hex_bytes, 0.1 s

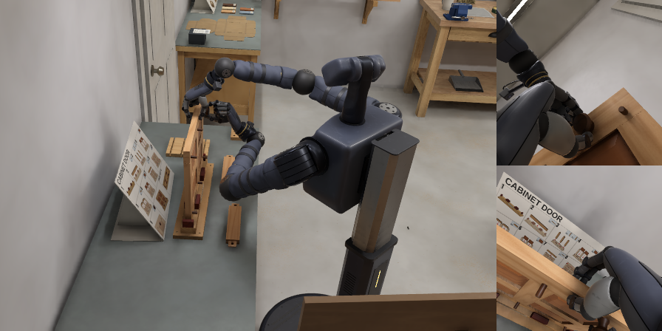R -156 908 1637, 0 100 0, -100 0 2, 18, tips 15 29 124, 24 62 125, 7 61 125, -10 43 56, -22 41 51. L -112 922 1711, -100 -3 2, -3 100 -7, 17, tips 16 -24 124, 15 -68 125, 6 -44 73, -10 -40 66, -21 -39 59. Base. Camera 1268, 3 56 82, 100 -5 0

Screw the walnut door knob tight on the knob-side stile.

800800800800800800F7B8008008008008008008008008008008008008008008008008008007FB803A60FD8800800800800800800800800800800800800800800800800800800
